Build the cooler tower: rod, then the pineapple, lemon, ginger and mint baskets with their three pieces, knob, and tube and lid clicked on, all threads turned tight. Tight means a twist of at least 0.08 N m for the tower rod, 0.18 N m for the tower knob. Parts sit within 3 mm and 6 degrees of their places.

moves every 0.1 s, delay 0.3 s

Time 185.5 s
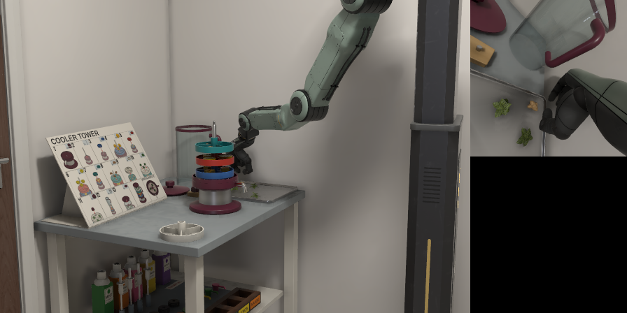C510 R503621863527594519441500581010t522536629i523577631m508552589r486548580e553546759

R499507499t500497500i499503499
R496518497t500495500i499505499
R496524497
R498522498r500500501
R499515499i500501500
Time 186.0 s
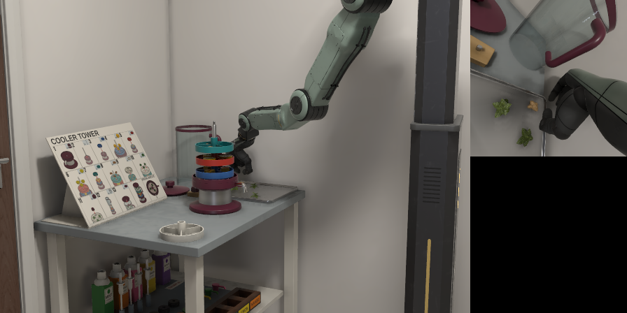C510 R503622863527594519441500581010t522535629i523577631m508552589r486548579e553545759

hold
hold
R500501500
hold
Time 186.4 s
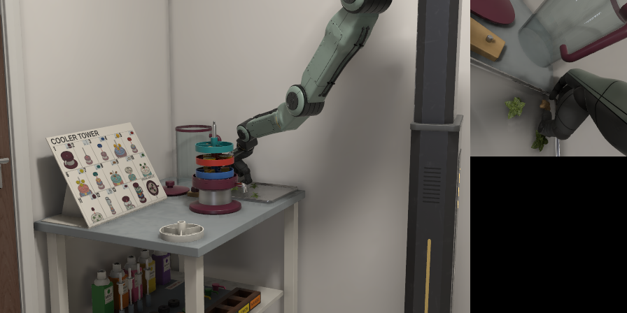C510 R501631862527594519441500581017t522531629i523582630m507552589r486548580e550542762

Ri500500501
Rt500503500i500497501
Rt500505500i500496501
Ri500495500
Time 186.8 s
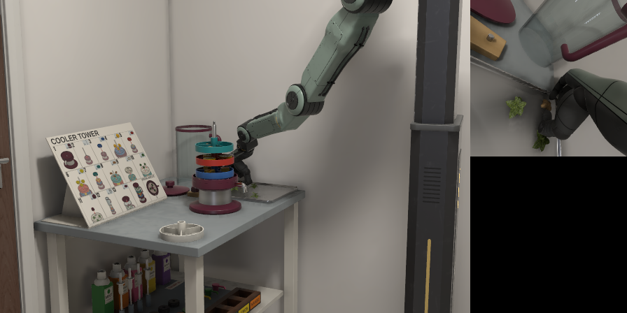C510 R501631862526594519441500581017t522531629i523582630m507552589r486548580e550542762

Ri500495500
Rt500502500i500495500
Ri500495500
Rt500502500i501495500
Rt500503500i501494500
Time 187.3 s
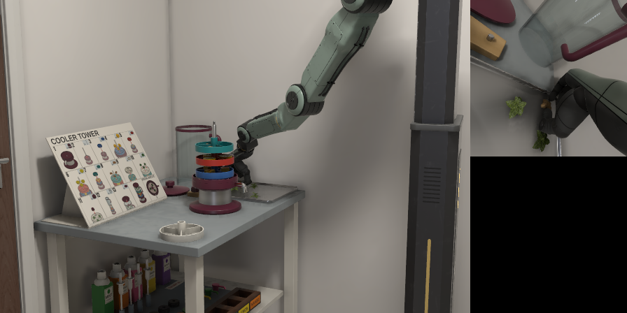C510 R501631862526595519441500581010t522535629i523577631m507552589r486548580e550542762

Rt500499499i500499499
R500501499t500501499i500498498m500501499r500500498
Rm501500497r500500496
Rt501502499i501497499m501500496
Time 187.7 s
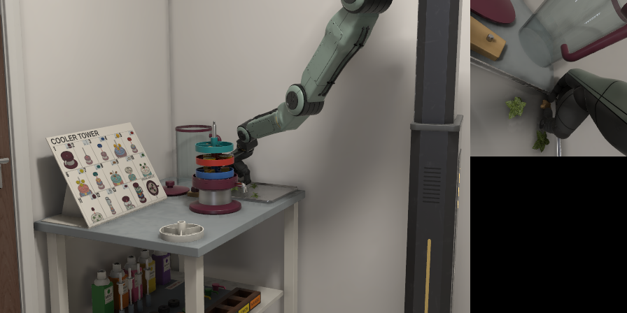C510 R501631862526595519441500581006t522537629i524573632m507552589r486548580e550542762

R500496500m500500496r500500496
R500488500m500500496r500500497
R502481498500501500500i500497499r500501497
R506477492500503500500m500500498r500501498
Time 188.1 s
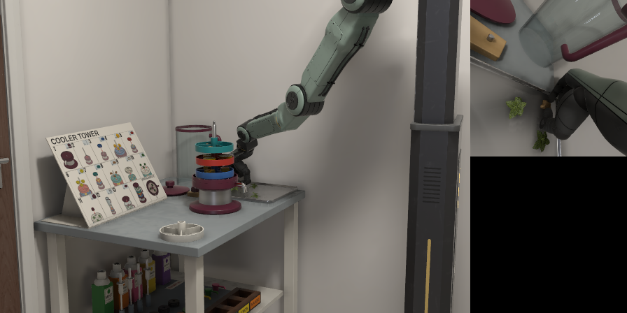C510 R501631862526595519441500581006t522537628i524573631m508552586r487548577e550542762

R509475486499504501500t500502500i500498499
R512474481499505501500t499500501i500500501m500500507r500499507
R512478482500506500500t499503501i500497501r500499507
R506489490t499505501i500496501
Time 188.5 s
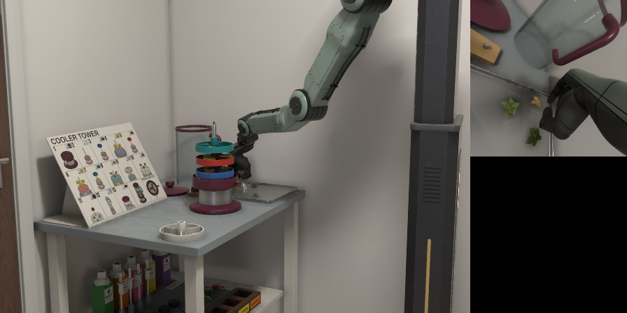C510 R502624861526595519443500582004t523538628i524570630m508552582r486549573e553547757

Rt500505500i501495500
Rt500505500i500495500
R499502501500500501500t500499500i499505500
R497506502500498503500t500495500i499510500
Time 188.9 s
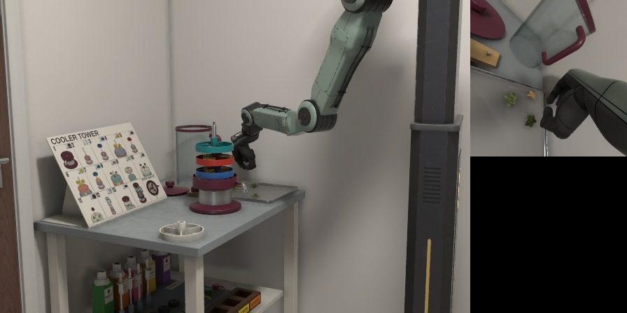C510 R507615854526595517448499586000t522541629i525567631m508552589r487548579e558553749

R494511504500496505500t500490500i498513499
R492513507500496507500t500489500i498512499
R492515507500496507500i499508500
R492516507500496507500
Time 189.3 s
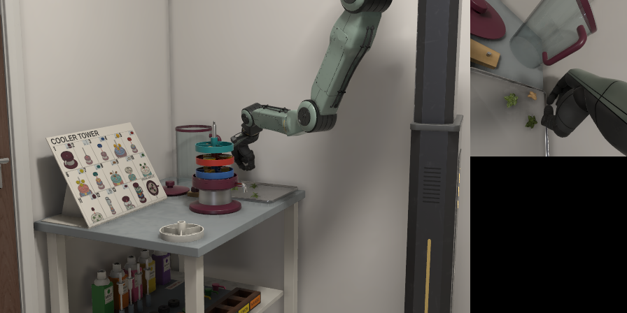C510 R506617854525595517447499585000t522542629i524569631m508552589r487548580e558553749

R492516506500496507500
R495514504501497505500
R498514502501498503500
R499514501
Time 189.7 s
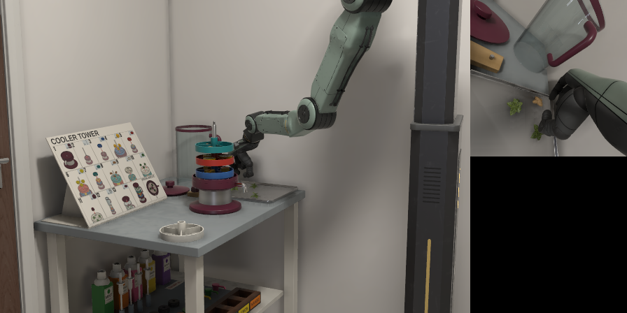C510 R502623857514597517443494582015t522532629i523581630m508552589r487548580e558551753

R499512500
R499507499
R500502499
hold
